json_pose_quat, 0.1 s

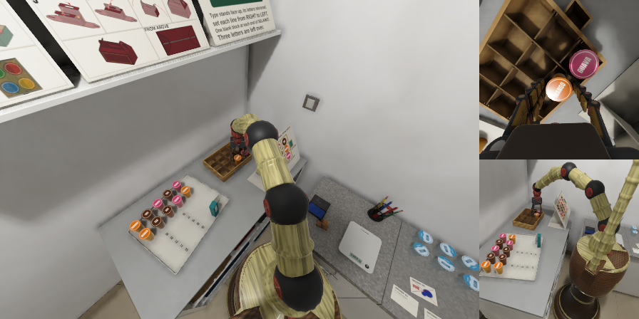R 773 -61 903, 0 1 -100, -30 -95 -1, 65. Base. Camera 56 166 1752, 62 -21 -76, -32 -95 0
{"arm": {"position": [0.773, -0.061, 0.903], "rotation": [0.003, -0.989, 0.150, 0.000], "gripper": 0.065}, "base": [0.000, 0.000, 0.000]}

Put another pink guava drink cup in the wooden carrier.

{"arm": {"position": [0.773, -0.056, 0.929]}}
